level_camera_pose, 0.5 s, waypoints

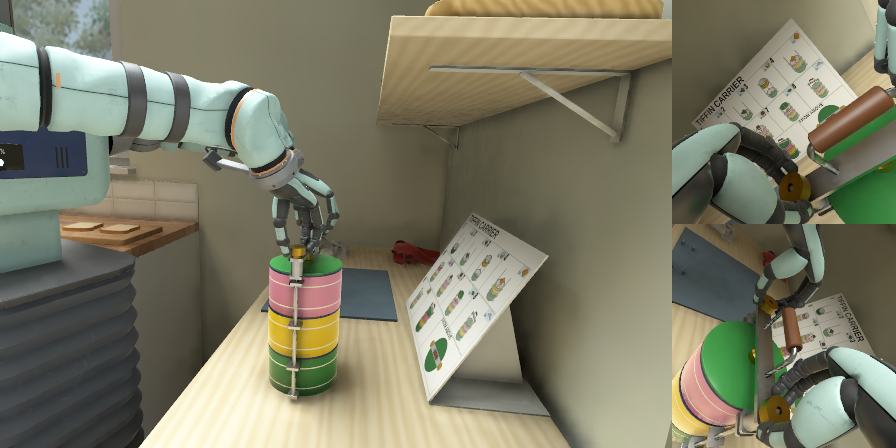R -54 141 544, 0 100 0, 67 0 74, 25, tips 13 23 105, 20 61 105, 5 60 105. L -34 142 688, 0 100 0, -99 0 -12, 24, tips 13 -21 104, 20 -57 105, 5 -57 105. Base. Camera 1259, 1 19 98, 100 -4 0
R487535386500600500567500574025t500500500i500500500m500500500 L492535422500600500401500488024t500500500i500500500m500500500 B500500500

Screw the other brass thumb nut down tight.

R486535386499600500600501502003t503529488i498484495m500484494 L491535422499600501423499563003t503471489i498515495m499515494
